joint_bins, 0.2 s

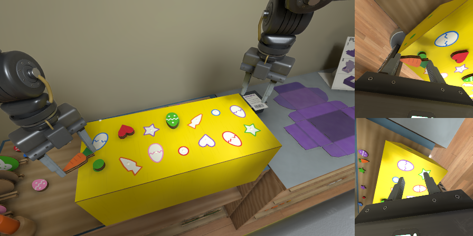R joints 142 48 -130 120 -75 29 28, 436 -364 350, 0 0 -100, -81 -59 0, 50. L joints 125 25 -109 125 -61 30 48, 395 134 315, -14 -10 -99, 58 -81 0, 67. Torso joints 757. Base. Head -18 47. Camera 126 -25 673, 65 -21 -73, -31 -95 0

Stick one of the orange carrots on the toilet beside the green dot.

128 128 128 128 128 128 128 116 129 105 129 117 127 137 63 145 128 128 128 128 128 128
